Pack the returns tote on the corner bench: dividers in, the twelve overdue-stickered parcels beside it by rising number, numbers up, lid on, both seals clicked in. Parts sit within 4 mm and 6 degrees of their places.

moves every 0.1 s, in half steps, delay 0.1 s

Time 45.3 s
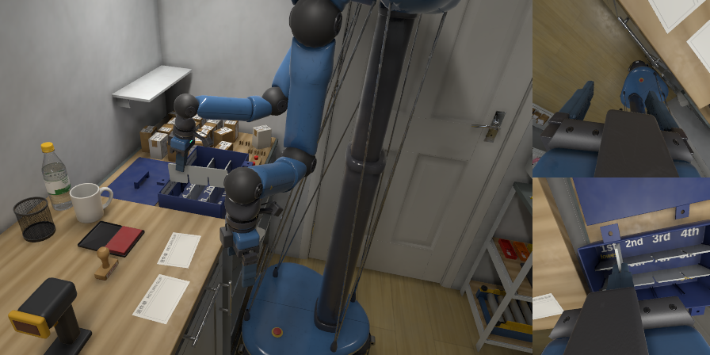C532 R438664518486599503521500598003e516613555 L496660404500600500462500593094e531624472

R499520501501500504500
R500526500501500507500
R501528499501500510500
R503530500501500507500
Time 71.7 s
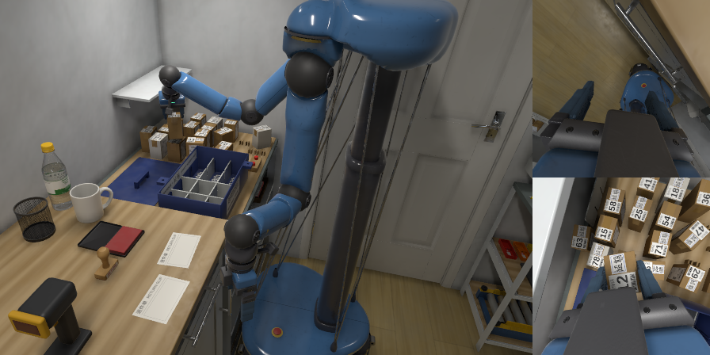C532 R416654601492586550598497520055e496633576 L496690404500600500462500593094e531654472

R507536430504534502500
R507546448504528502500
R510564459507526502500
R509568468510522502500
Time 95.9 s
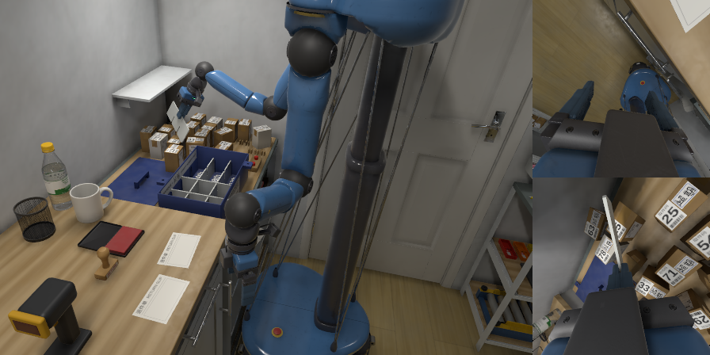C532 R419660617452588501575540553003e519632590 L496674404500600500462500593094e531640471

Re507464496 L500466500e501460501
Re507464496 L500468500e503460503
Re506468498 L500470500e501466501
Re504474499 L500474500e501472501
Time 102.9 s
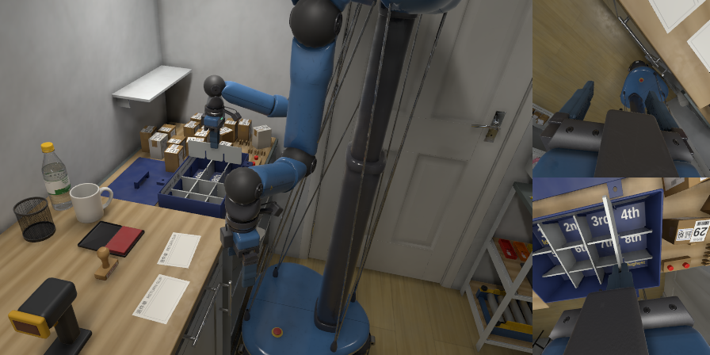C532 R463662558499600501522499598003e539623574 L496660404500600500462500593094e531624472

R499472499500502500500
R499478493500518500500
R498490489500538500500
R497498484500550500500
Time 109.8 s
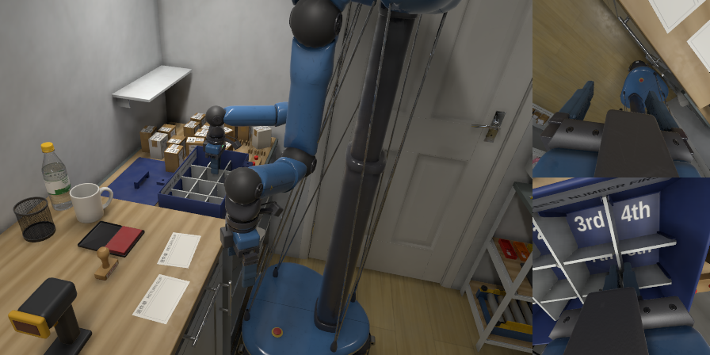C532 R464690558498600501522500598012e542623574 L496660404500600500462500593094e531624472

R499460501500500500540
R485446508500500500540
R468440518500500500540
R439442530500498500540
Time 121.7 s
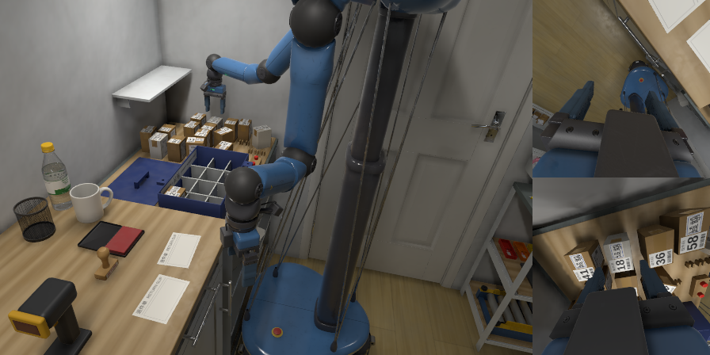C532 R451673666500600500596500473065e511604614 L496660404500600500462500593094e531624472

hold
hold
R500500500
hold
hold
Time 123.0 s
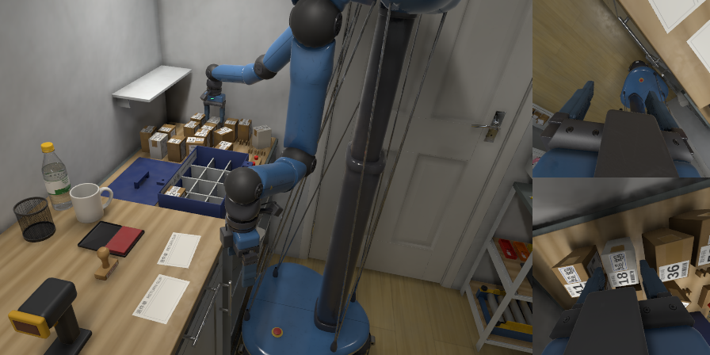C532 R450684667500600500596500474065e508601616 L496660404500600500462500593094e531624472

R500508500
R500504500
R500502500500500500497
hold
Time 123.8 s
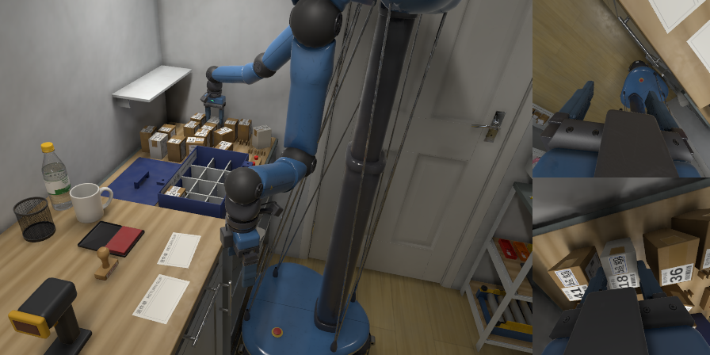C532 R450686667500600500596500474055e507599618 L496660404500600500462500593094e531624472

R500500500500500500497
hold
R500500500500500500497
R500496500
R500478500
R501456501503500500497
R504436502507502499500
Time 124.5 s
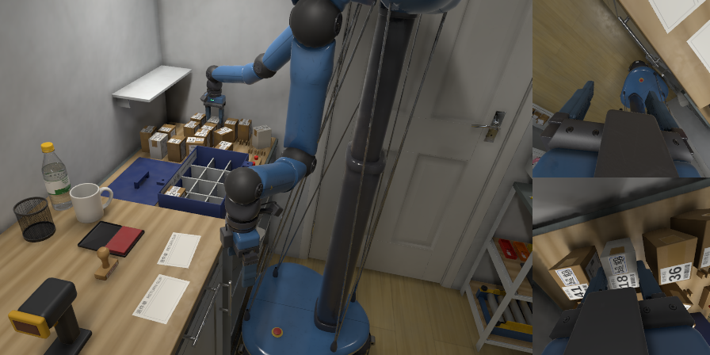C532 R450684667500600500596500474054e508600617 L496660404500600500462500593094e531624472

R506422498509502498500
R503418489509500498500
R503424479507500496500
R501438467
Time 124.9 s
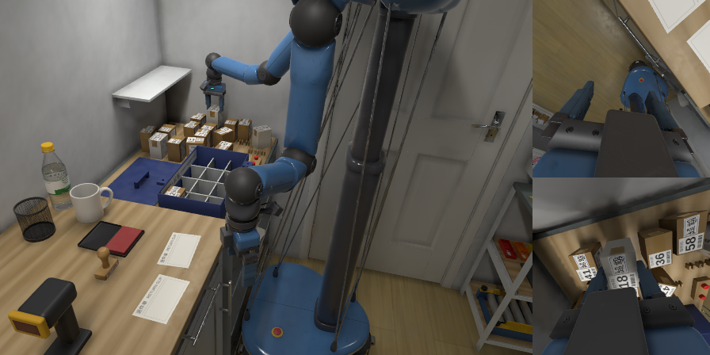C532 R451668666501600505596501473054e512606612 L496660404500600500462500593094e531624472

R496454456499500501500
R491466430494498502500
R489472403491498502500
R488478385493498504500
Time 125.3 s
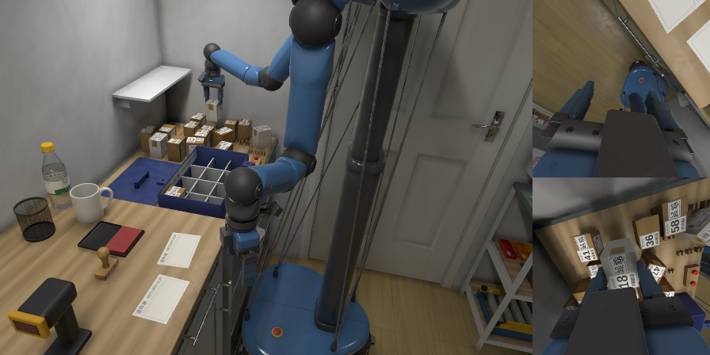C532 R450657655501600505596501473054e514609606 L496660404500600500462500593094e531624472

R486484376494498505500
R489490373496498504500
R489494373497498503500
R489496373
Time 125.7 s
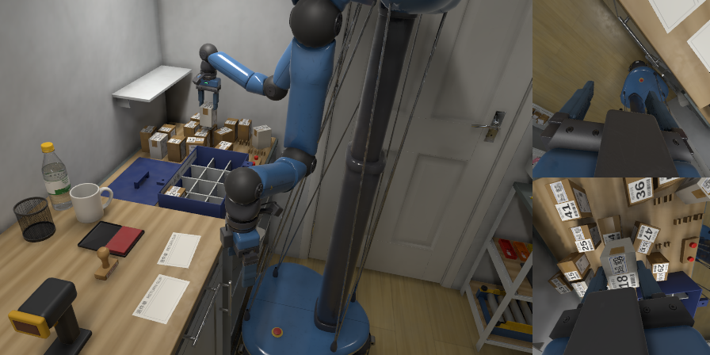C532 R448653629497600501597503475054e519615594 L496660404500600500462500593094e531624472

R489496376499498501500
R491498375
R491498375500498503500
R489498373
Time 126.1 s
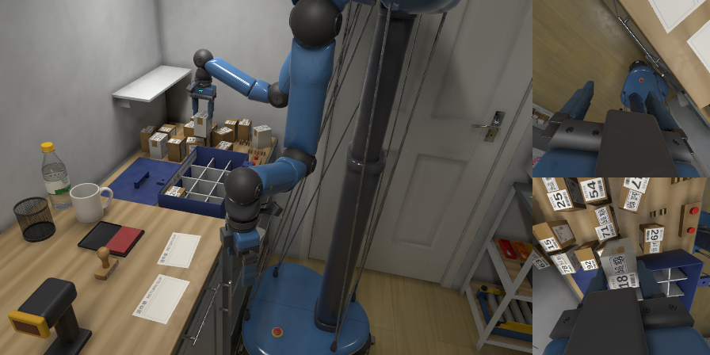C532 R445653602497600501597504476054e522618584 L496660404500600500462500593094e531624472

R489498373
R490498375500500503500
R489496376501498504500
R488494375
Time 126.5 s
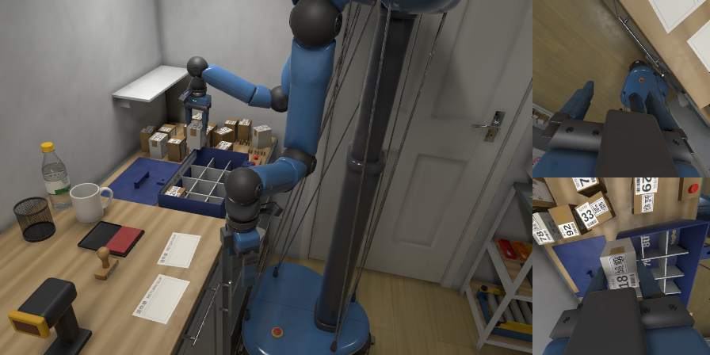C532 R443652574495600502597505477054e523618576 L496660404500600500462500593094e531624472

R489492373500498503500
R489490376
R491494385
R491504406499500501500
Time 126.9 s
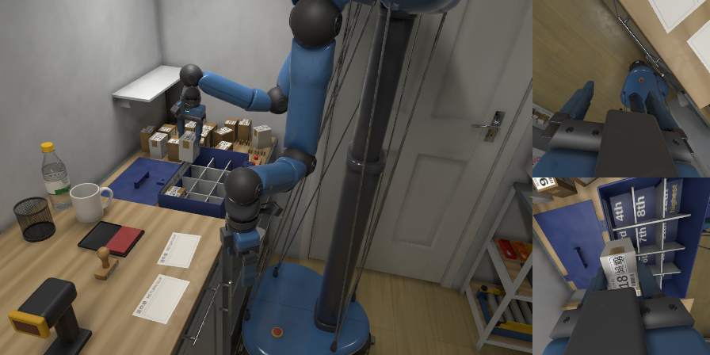C532 R441651543493600503597508478054e517615564 L496660404500600500462500593094e531624472

R494514430
R497518457499498501500
R497516476
R499510490499500501500
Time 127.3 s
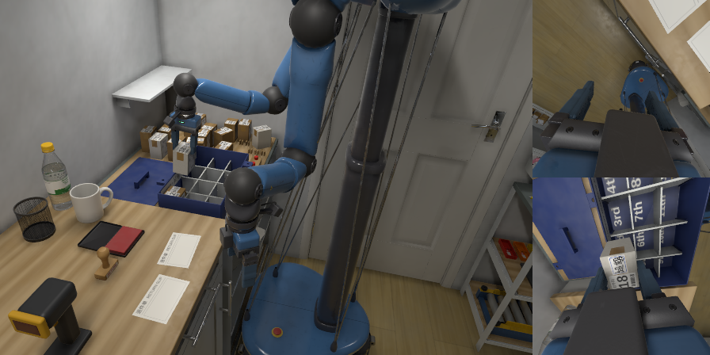C532 R440653530492600502597508479054e516614560 L496660404500600500462500593094e531624472

hold
hold
hold
hold
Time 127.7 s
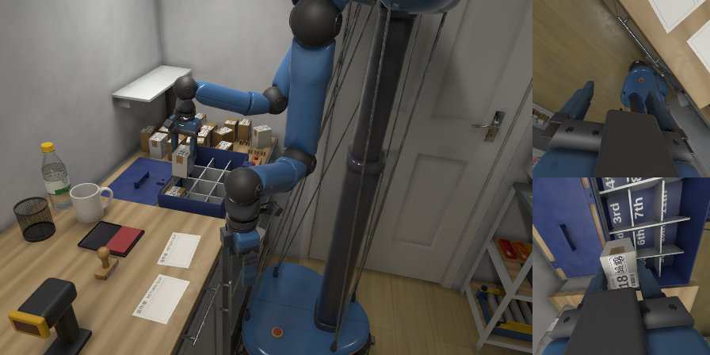C532 R440655529492600502597509479054e516614560 L496660404500600500462500593094e531624472

R501518499
R501538499
R501554499499500501500
R501560499
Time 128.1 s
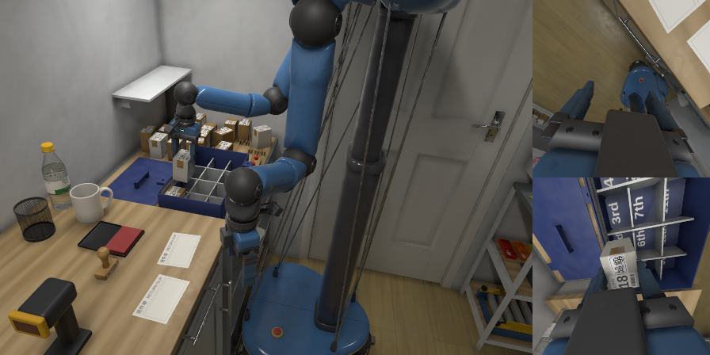C532 R440660529492600502597509478054e517614560 L496660404500600500462500593094e531624472

R501562501
R501560501
R500550500
R500540500
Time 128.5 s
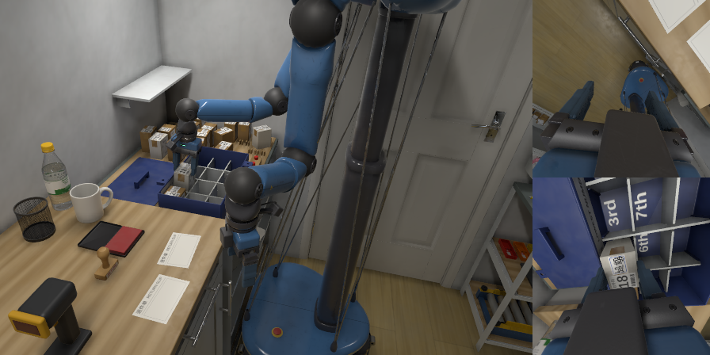C532 R440674529491600501597509478054e518615561 L496660404500600500462500593094e531624472

R500532500
R501526501
R500520500
R500516500
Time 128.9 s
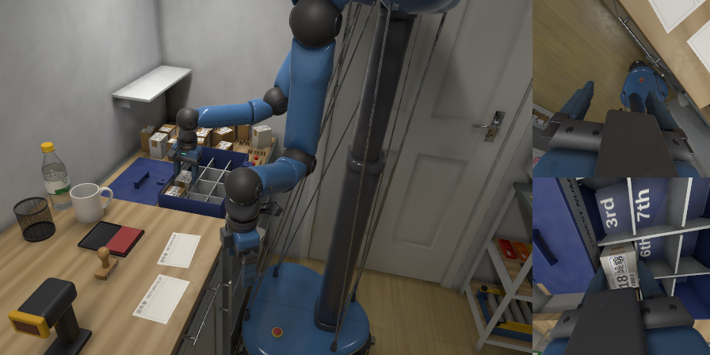C532 R440681529491600501597509478054e518615561 L496660404500600500462500593094e531624472

R501512499
R501510499500500500504
R500506500
hold
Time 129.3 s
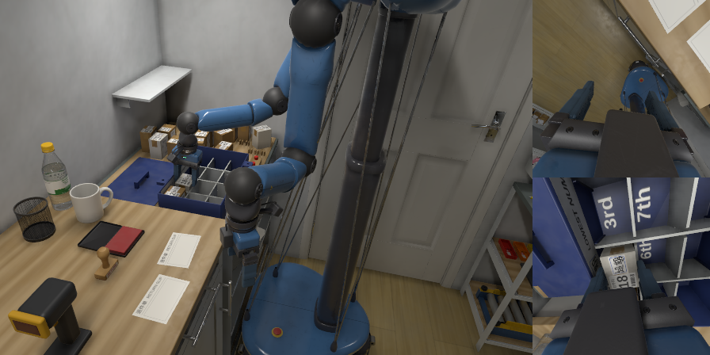C532 R440684528491600501597509478054e518615560 L496660404500600500462500593094e531624472

hold
hold
hold
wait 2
R499480501
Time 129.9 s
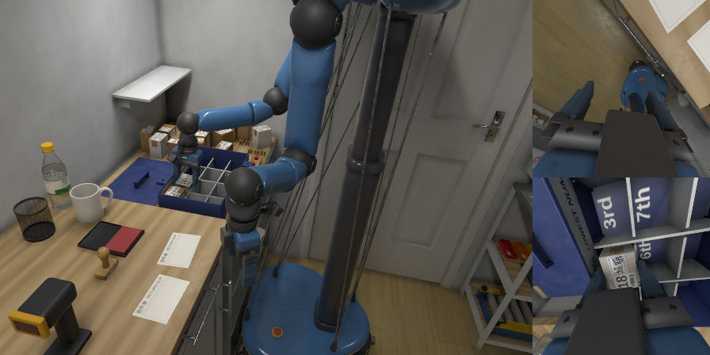C532 R440684528491600501597509479057e518615560 L496660404500600500462500593094e531624472

R499460501
R500452503
R501454507500498500520
R497460524503492500500
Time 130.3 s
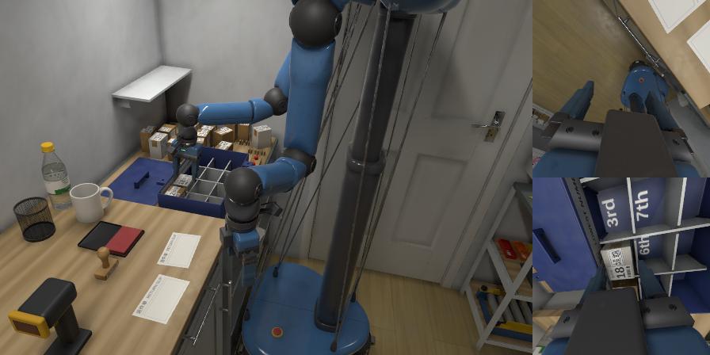C532 R440676529491600501597509479058e518615561 L496660404500600500462500593094e531624472

R496468547503484500500
R493480576503472500500
R490492603504462502500
R487500618507458502500
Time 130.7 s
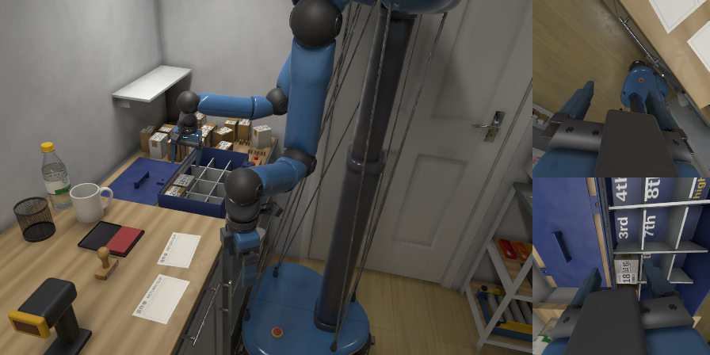C532 R439670542490600501599510495078e520616565 L496660404500600500462500593094e531624472

R487502621507456502500
R488502623507456502500
R488500623507456502500
R487500621508456501500
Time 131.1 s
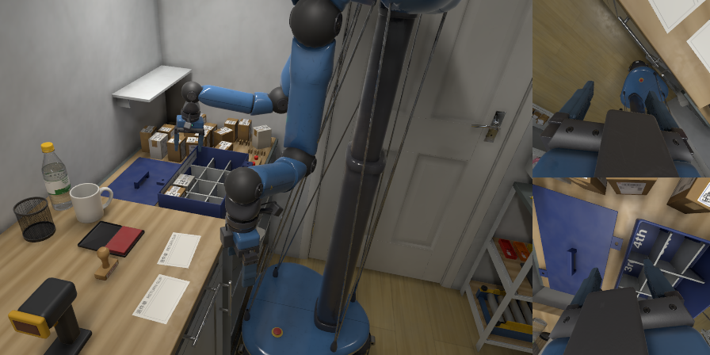C532 R436671572488599502594511532078e522618575 L496660404500600500462500593094e531624472

R487500621510456502500
R487502621508456503500
R487502624508454503500
R487500624510450502500
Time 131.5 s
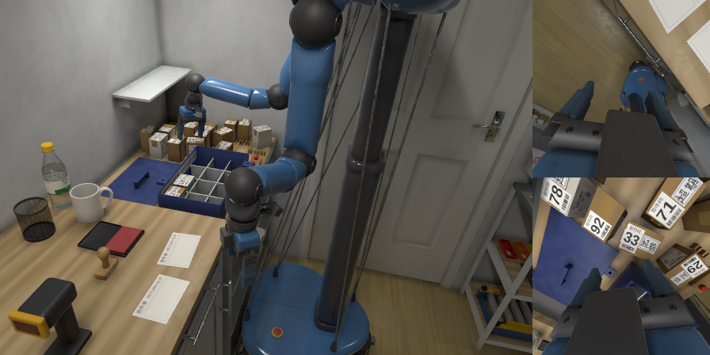C532 R433671595485599503581510558078e521618581 L496660404500600500462500593094e531624472

R488500623513448502500
R487496621513446502500
R489492620513448502500
R490490618510454502500
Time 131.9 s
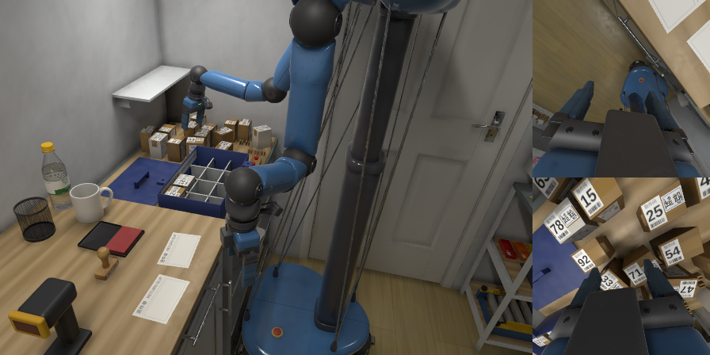C532 R430671622482598505552505586078e517615590 L496660404500600500462500593094e531624472

R491494610508462501500
R490502589507474502500
R492510563506486500500
R495514539503494500500
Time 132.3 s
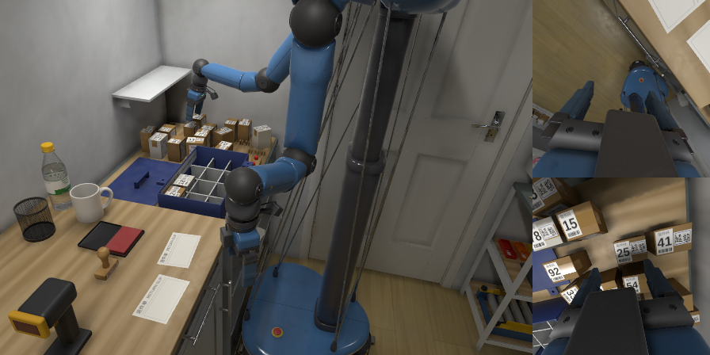C532 R428671644480598505529501596078e510609601 L496660404500600500462500593094e531624472

R496512522
R497508508
hold
hold
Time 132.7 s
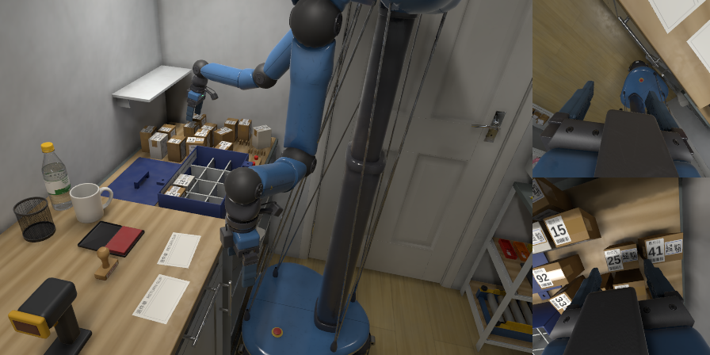C532 R427673649480598506527500596078e507606605 L496660404500600500462500593094e531624472

hold
hold
R496514501
R494530502
R493536504
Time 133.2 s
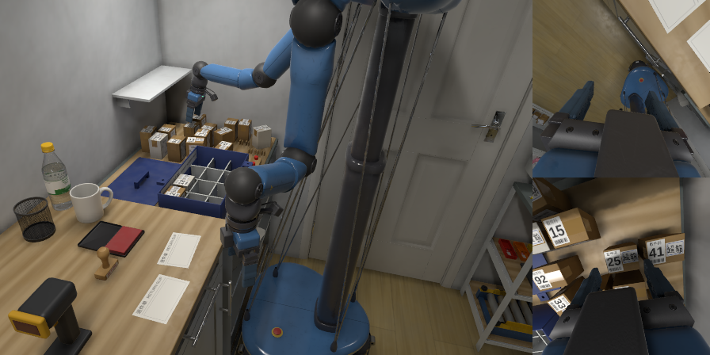C532 R427675649480598506528500596078e507606605 L496660404500600500462500593094e531624472

R490534504
R491530502
R496524501
R497518500
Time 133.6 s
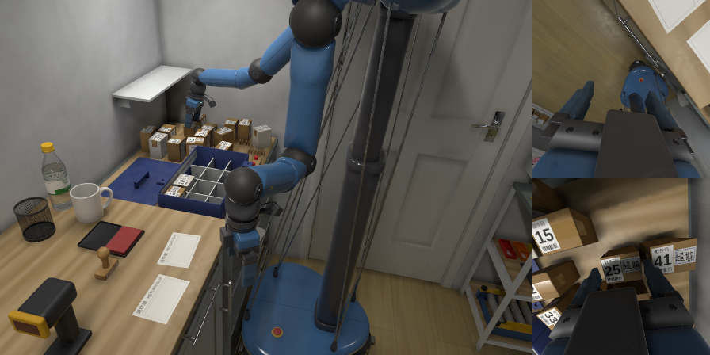C532 R425682650480598506528500596078e503602607 L496660404500600500462500593094e531624472

R497512500501498499497
R499508501
R500506500500500500500
R499502501500500500497
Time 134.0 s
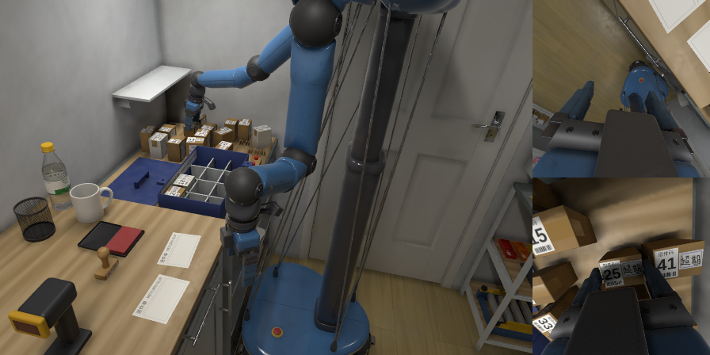C532 R425685650481598506527499596075e501600608 L496660404500600500462500593094e531624472

R500498500500500500500
R500498500500500500497
hold
R500500500500500500497
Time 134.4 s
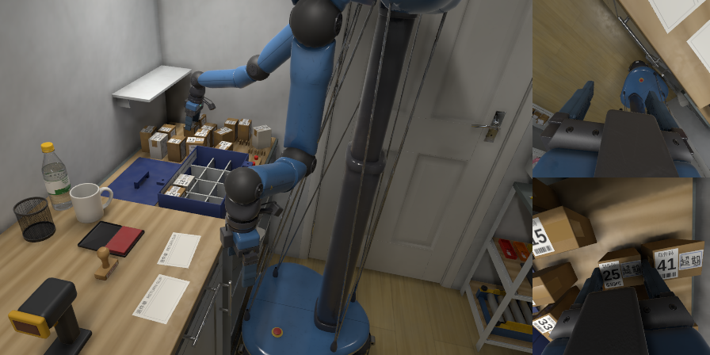C532 R425685650480598506527500596070e501600608 L496660404500600500462500593094e531624472

hold
R500500500500500500497
hold
R500500500500500500497
R500496500
R500480500
R501458499
R501442492501500501497
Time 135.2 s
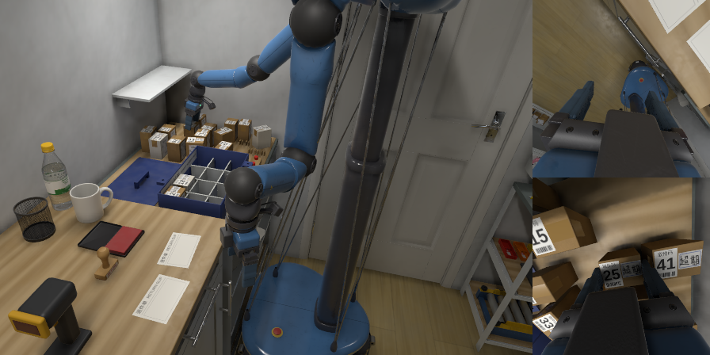C532 R425682650480598506527500596069e503602607 L496660404500600500462500593094e531624472

R501434483
R502432469503498500500
R503434455503496500500
R505436439503496500500
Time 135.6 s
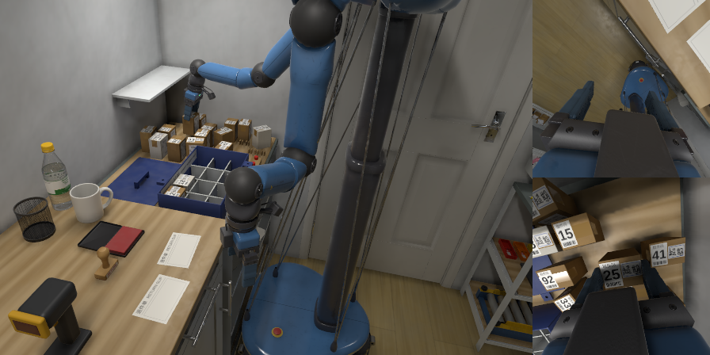C532 R425670646480598507526499596069e506606603 L496660404500600500462500593094e531624472

R507440427503496500500
R517452410500498500500
R525464398497500500500
R527476388496502498500
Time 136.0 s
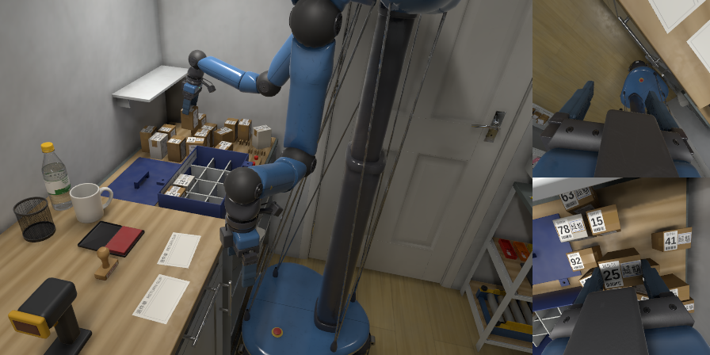C532 R427657630479597508524497597069e512612595 L496660404500600500462500593094e531624472

R525484384496502498500
R524490382496500498500
R523492381
R523492381497498500500
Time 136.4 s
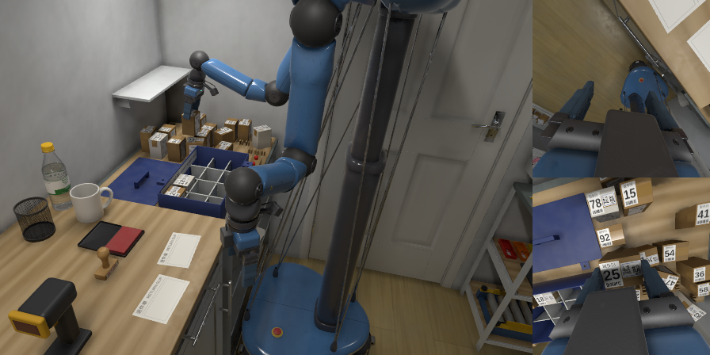C532 R433653602480598506525499597069e521618582 L496660404500600500462500593094e531624472

R521492379
R521492379500498500500
R521492382500496500500
R521496385
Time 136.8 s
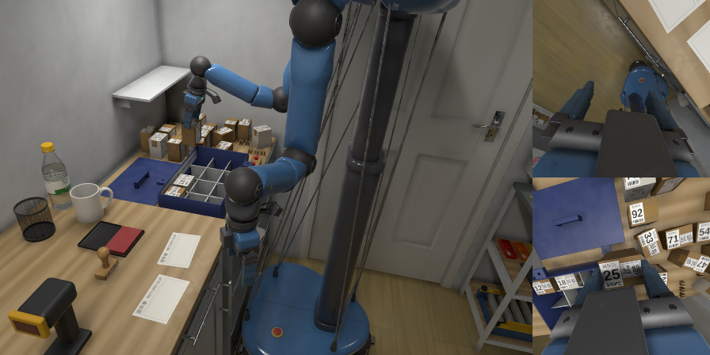C532 R437651579480598506524499597069e525619577 L496660404500600500462500593094e531624472

R519500392
R515510414
R509516438
R507520462
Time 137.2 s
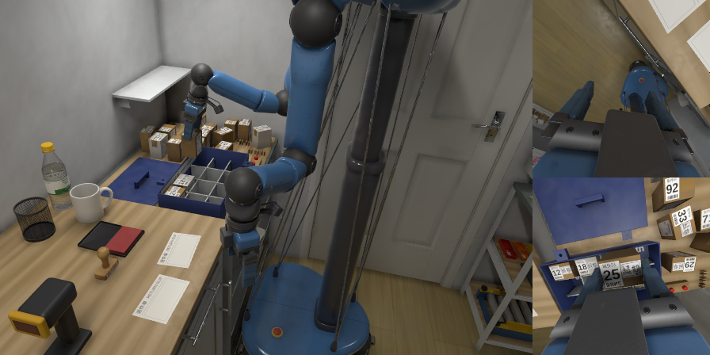C532 R442651557480598505522499597069e527620571 L496660404500600500462500593094e531624472

R504518480
R502510493
R500502497500498500500
hold
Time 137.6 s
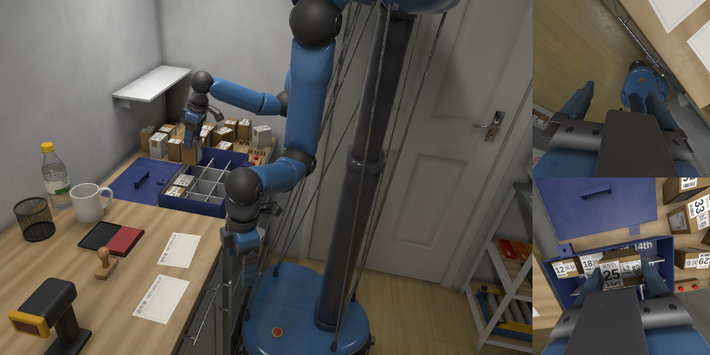C532 R443655551480598505522500597069e528620569 L496660404500600500462500593094e531624472

hold
hold
R503518500
R503540500499498501500
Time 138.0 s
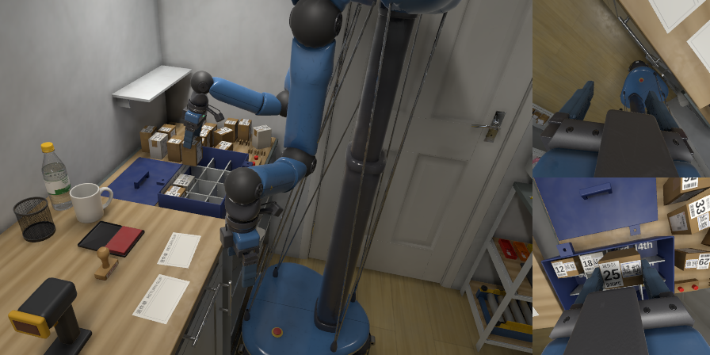C532 R442655551480598505522499598069e528620569 L496660404500600500462500593094e531624472

R503558500
R501566501
R500568500
R500566500
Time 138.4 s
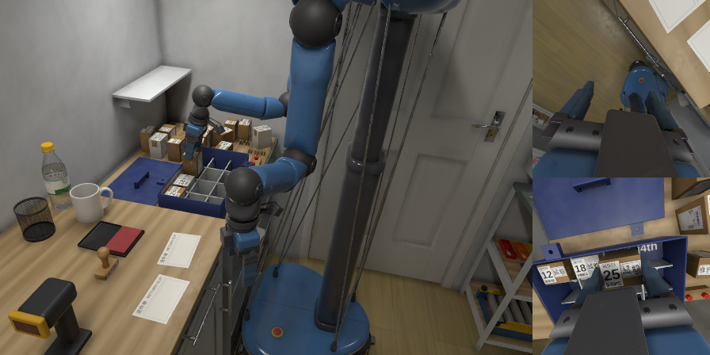C532 R443669551479598504521500598069e531621570 L496660404500600500462500593094e531624472

R501556499
R503546500
R501534501
R500524500
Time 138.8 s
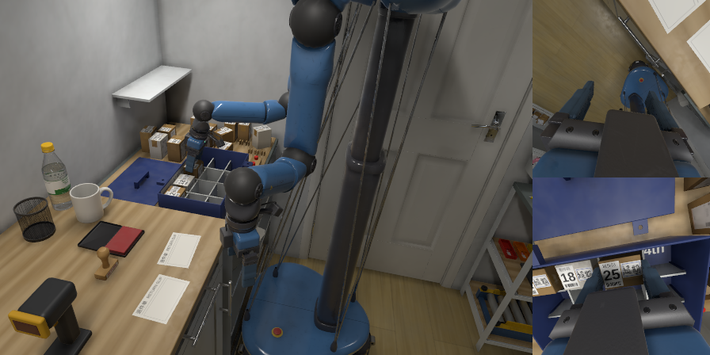C532 R443681551479598504521500598069e532621571 L496660404500600500462500593094e531624472

R500516500
R500510500500500500504
hold
R500500500
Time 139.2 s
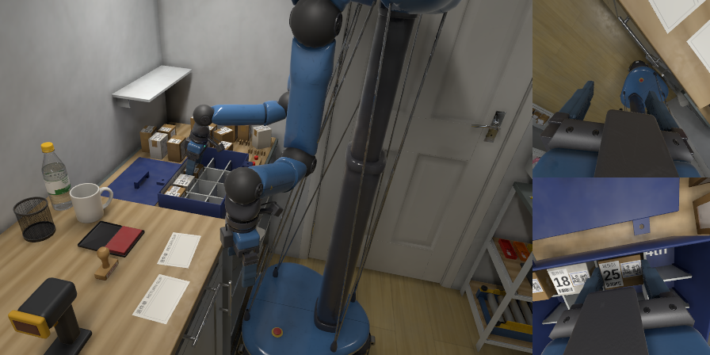C532 R443684551480598504521500598069e532621570 L496660404500600500462500593094e531624472

hold
hold
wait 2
R500482500
R501464501500502500491
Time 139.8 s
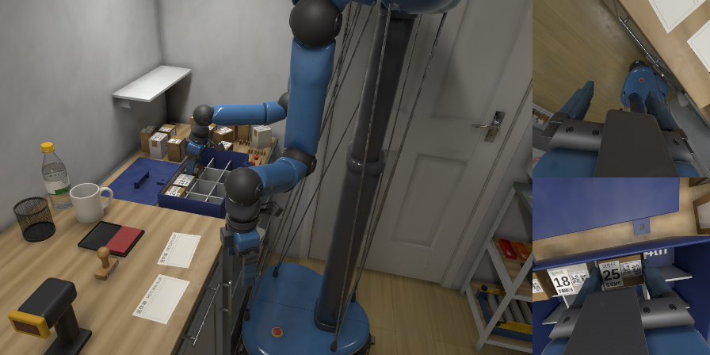C532 R443684551479598504521500598073e532621570 L496660404500600500462500593094e531624472

R507456507499508499500
R512458519496518498500
R520464541492538497500
R528470561489558494500
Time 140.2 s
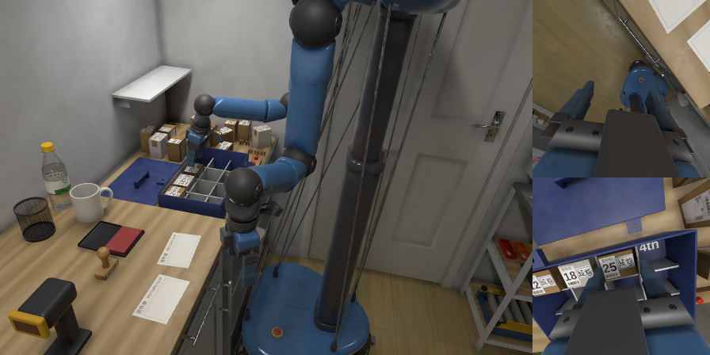C532 R445674556481598504536503593064e534621572 L496660404500600500462500593094e531624472

R535480573488570492500
R538490579486576494500
R541494579488584492500
R539494577489590491500
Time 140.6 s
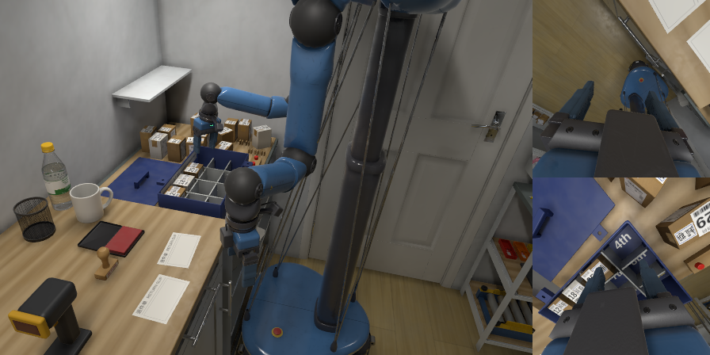C532 R452671570488599503576508564064e538622575 L496660404500600500462500593094e531624472

R539492577491594490500
R538492579492592491500
R536494577495582491500
R535498573496568493500
